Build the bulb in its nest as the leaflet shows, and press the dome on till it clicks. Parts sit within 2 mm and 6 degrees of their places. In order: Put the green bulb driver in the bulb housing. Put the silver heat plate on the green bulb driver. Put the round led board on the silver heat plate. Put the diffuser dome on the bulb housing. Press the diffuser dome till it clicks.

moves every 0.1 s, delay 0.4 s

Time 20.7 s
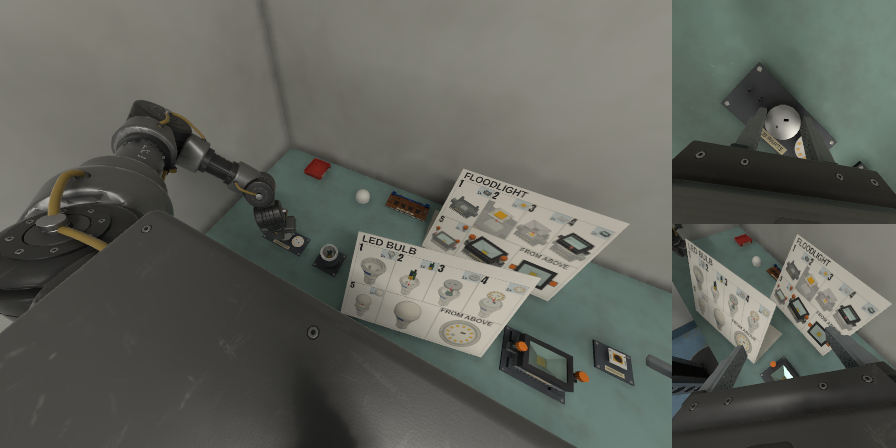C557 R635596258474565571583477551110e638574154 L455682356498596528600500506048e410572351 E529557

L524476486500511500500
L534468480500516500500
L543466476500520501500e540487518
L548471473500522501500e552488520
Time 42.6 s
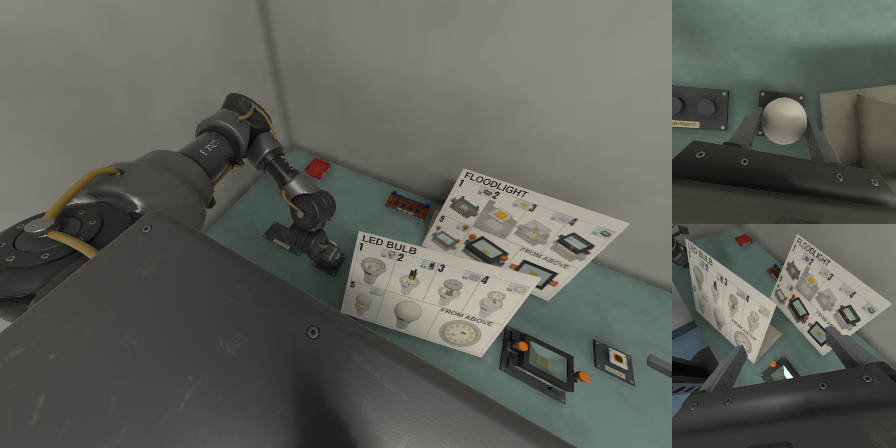C557 R635596258474565571583477551110e638573154 L497666330522593530580500440058e452573359 E529557

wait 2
L500495501
L501489502
L502481503
L503477503
L502480503
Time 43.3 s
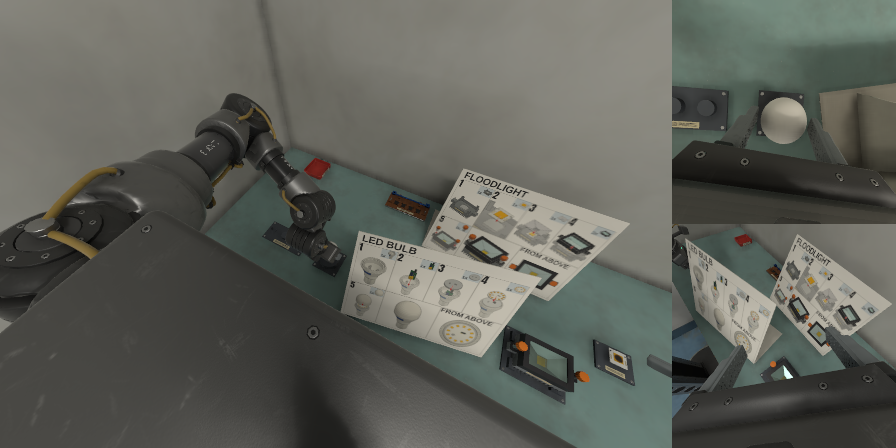C557 R635596258474565571583477551110e638573154 L497666330523593530580500440069e452573359 E529557

L501486502
hold
hold
L500500500
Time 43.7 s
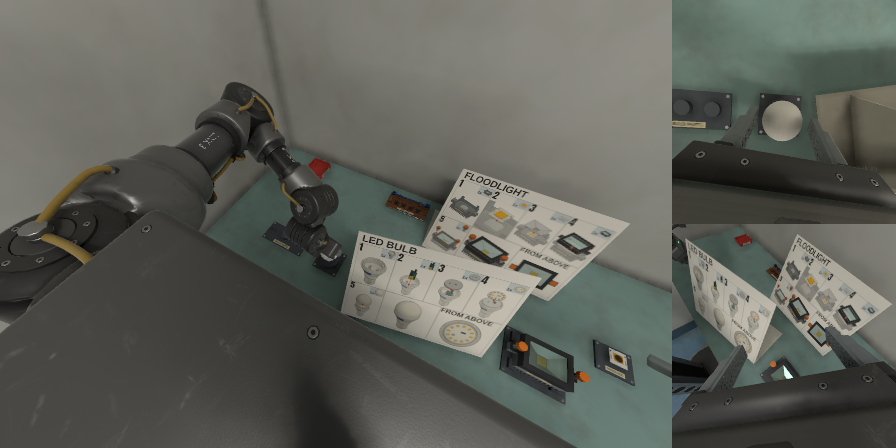C557 R635596258474566571583477551110e638573154 L498660331523593530580500440069e455567360 E529557

L500500500500500500460
L500499500500500500460
L500500500500500500460
L500500500500500500466
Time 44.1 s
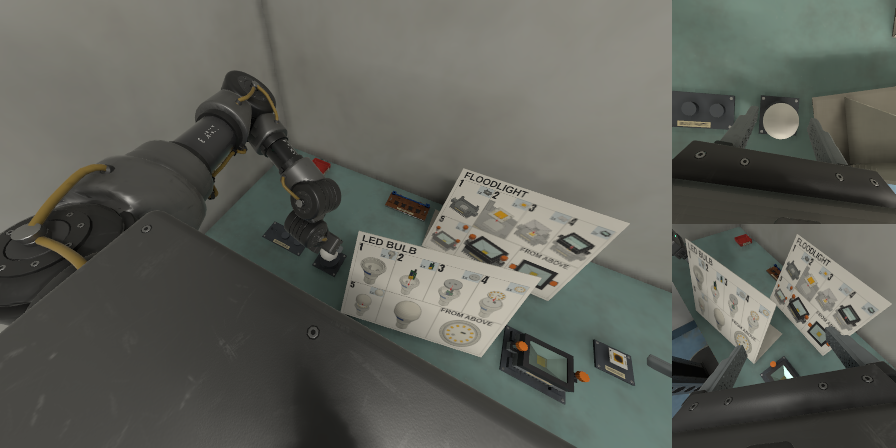C557 R635596258474565571583477551110e638573154 L498656332523593530580500440069e456563360 E529557

hold
hold
hold
L500501500
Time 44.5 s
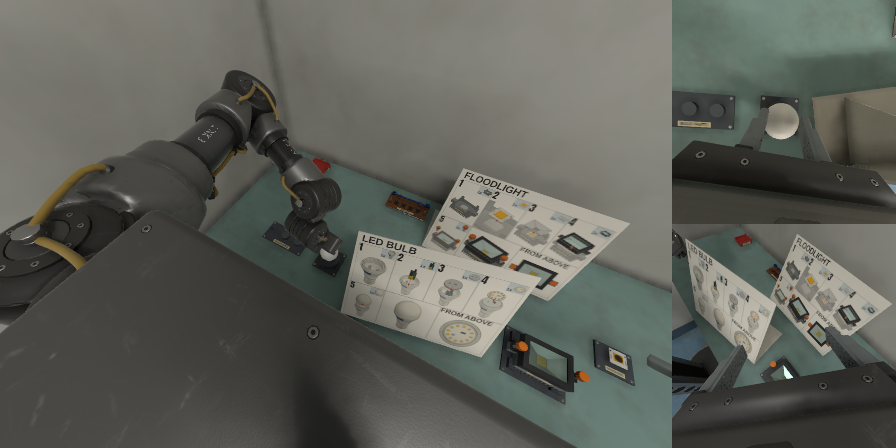C557 R635596258474565571583477551110e638573154 L498656332523593530580500440035e456563360 E529557

L500502500
L500504500
L500505500
L500506501
L499508501
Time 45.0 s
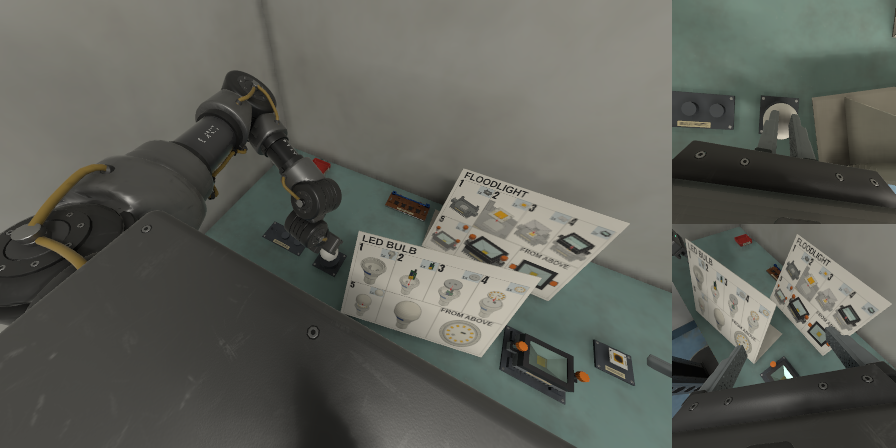C557 R635596258474565571583477551110e638573154 L498656332523593530580500440016e456563360 E529557

L499510501
L499512502
L499513502
hold
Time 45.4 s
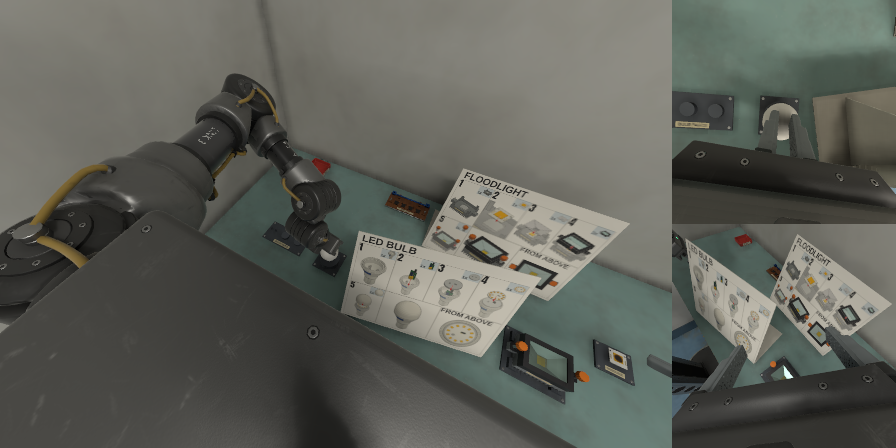C557 R635596258474565571583477551110e638573154 L499657332523593530580500440016e456565360 E529557

hold
L499514501
hold
hold
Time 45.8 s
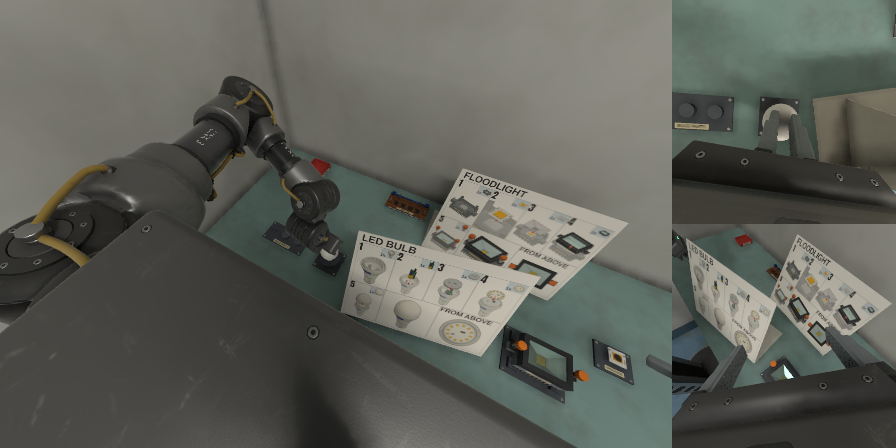C557 R635596259474565571583477551110e638574155 L499658333523592531580500440016e454566361 E529557

L500501503500500500500
hold
R500500503 L501502503
hold
hold
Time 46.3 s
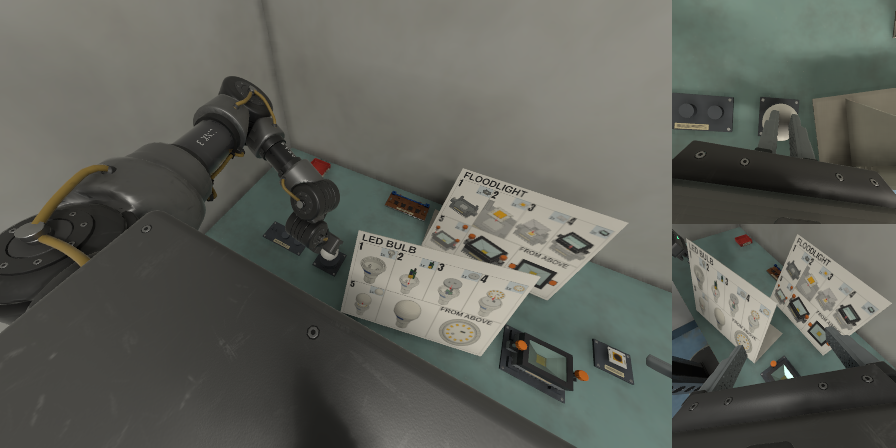C557 R635596259474565571583477551110e638573155 L499658333523592531580500440016e454566361 E529557

hold
L500501501
hold
L500501500
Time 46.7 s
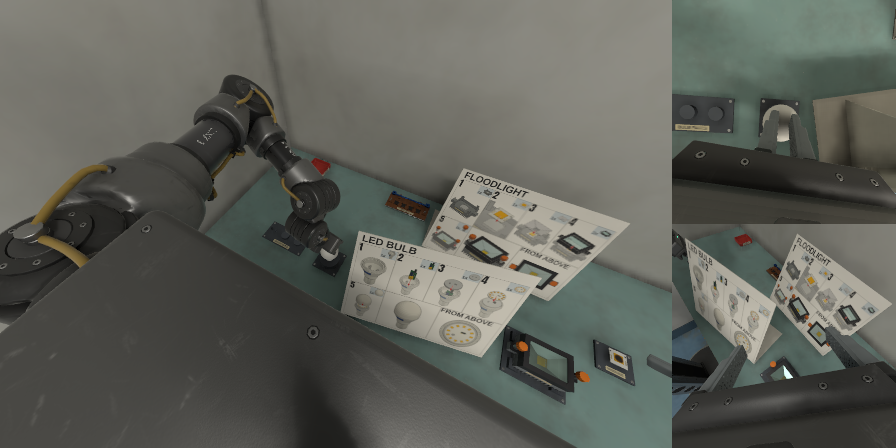C557 R635596258474565571583477551110e638573154 L499657333523592531580500440016e455565360 E529557

L499500498500500500508
L498497498
L497493499500500500520
L494487501
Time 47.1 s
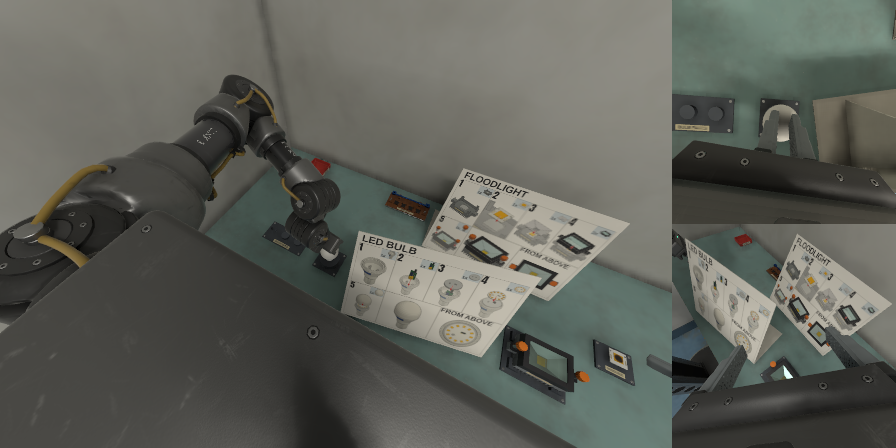C557 R635596258474566571583477551110e638573154 L499657333523592531580500440016e455565360 E529557

L489482503499499500521
L480481507498498501500
L472482511498497501519
L467485513498497502500
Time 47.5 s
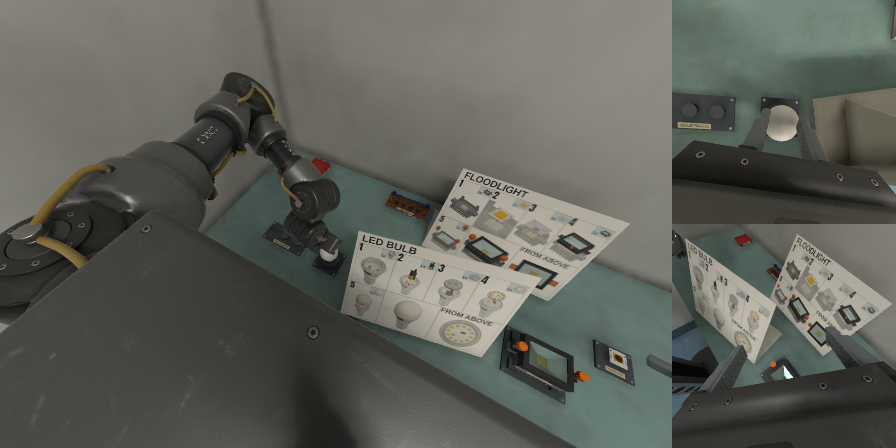C557 R635596258474565571583477551110e638573154 L498656332523592531580500440041e455564360 E529557

L465487515498496502507
L471490513498497501500
L479493509498498501500
L488496505
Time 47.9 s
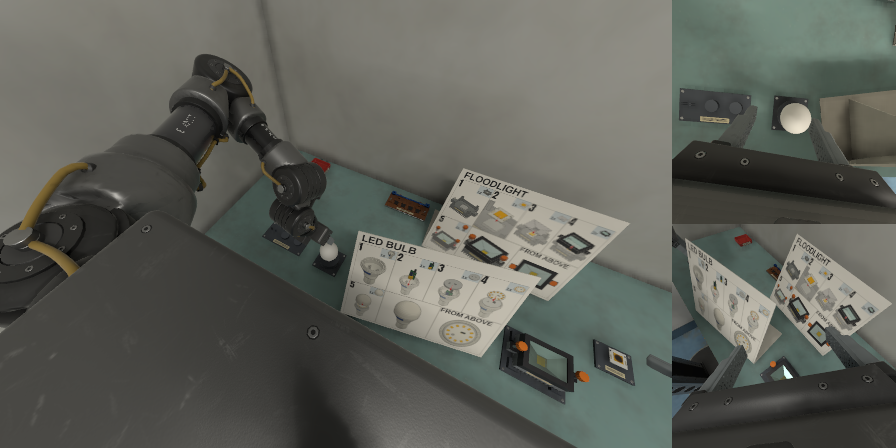C557 R634596258474565571583477551110e638573154 L489648335522593530581500442074e446557362 E529557

L496498502
hold
hold
hold
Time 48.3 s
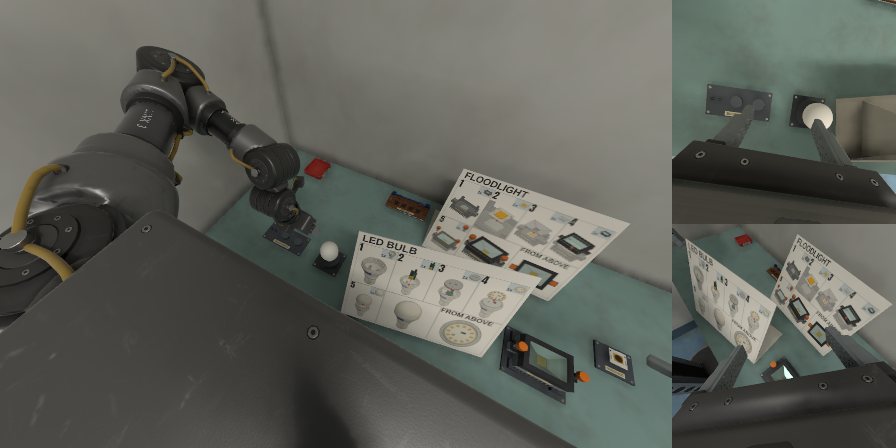C557 R635596258474565571583477551110e638573154 L479645340519594528583500445080e426553359 E529557

hold
hold
hold
hold
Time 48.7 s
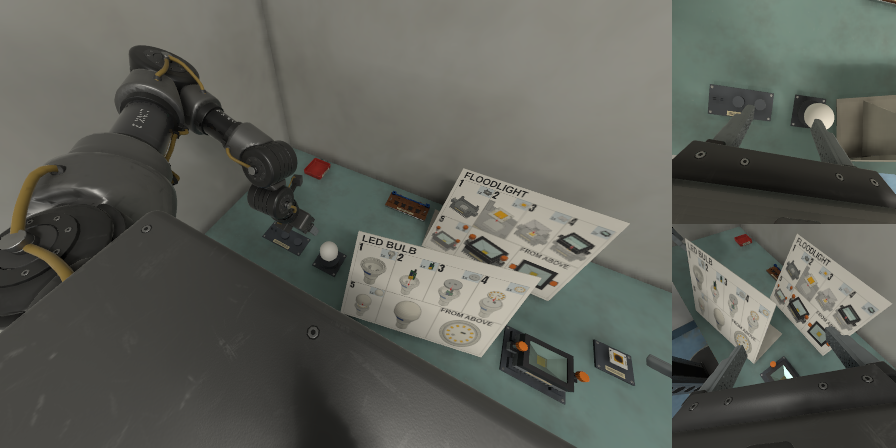C557 R634596258474565571583477551110e638573154 L478644340519594528584500445080e424553359 E529557

hold
hold
hold
hold
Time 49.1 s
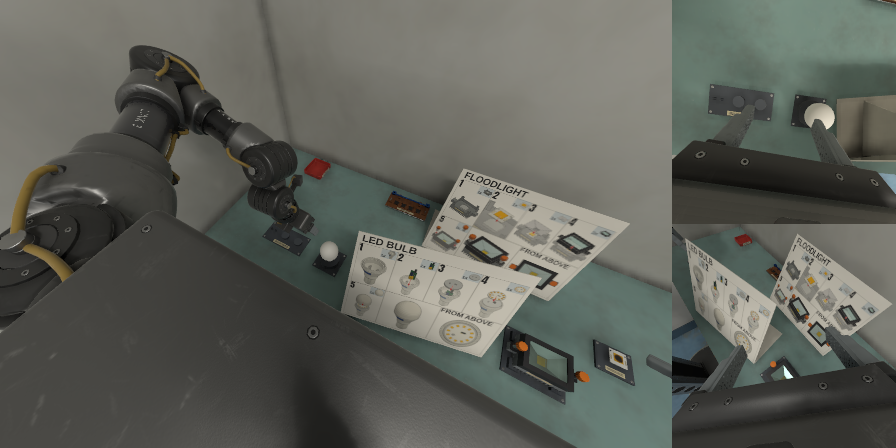C557 R635596258474565571583477551110e638573154 L478644340519594528584500445080e424553359 E529557

hold
hold
hold
hold
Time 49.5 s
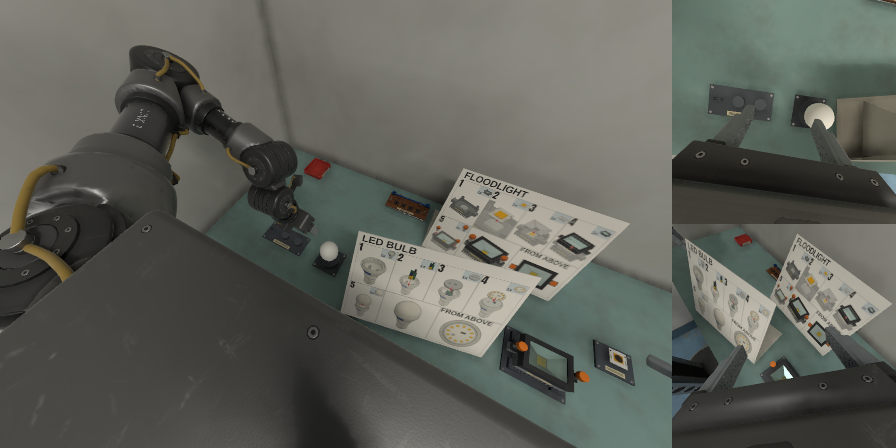C557 R635596258474565571583477551110e638573154 L478644340519594528584500445080e424553359 E529557

done
